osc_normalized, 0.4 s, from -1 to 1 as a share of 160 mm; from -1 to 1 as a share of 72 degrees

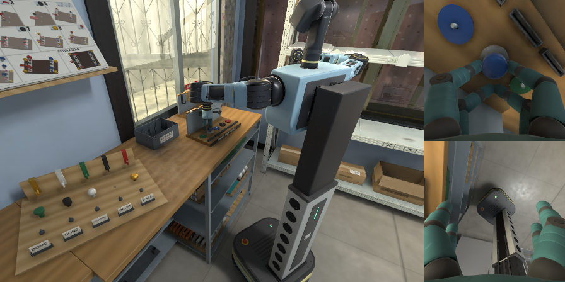R 347 -301 271, 0 0 -100, -68 -73 0, 112, tips 19 -66 131, 19 66 131, -19 66 131, -19 -66 131. L 555 166 57, -1 0 -100, -90 44 0, 27, tips 18 22 131, 19 -22 131, -19 -6 126, -19 6 126. Base. Camera -462 758 676, 73 -45 -52, -52 -85 0

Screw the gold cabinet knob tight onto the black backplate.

[0.001, 0.002, 0.000, 0.000, 0.000, 0.000, -1.00, 0.000, 0.000, 0.000, 0.000, 0.000, 0.000, 0.000, 0.000, 0.000, 0.000, 0.000, 0.000, -0.026, -0.011, 0.000, 0.000, -0.002, 0.145, 0.38, 0.000, 0.106, 0.023, -0.006, -0.141, 0.041, 0.000, -0.058, 0.014, 0.000, 0.053, 0.011, 0.000, 0.000, 0.000]
